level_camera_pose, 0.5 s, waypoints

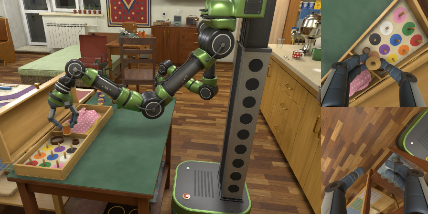R 2 661 1684, 0 100 0, 56 1 -83, 50, tips 0 -34 146, 12 32 147, -12 33 147. L -382 482 864, 1 100 1, -84 1 -55, 23, tips 0 19 145, 12 -22 147, -12 -20 147. Base. Camera 1371, 1 42 91, 100 -1 0
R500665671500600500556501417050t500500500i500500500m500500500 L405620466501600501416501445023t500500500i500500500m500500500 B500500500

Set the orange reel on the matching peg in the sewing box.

L401621458500600500419500442008t500490496i500509497m500508498
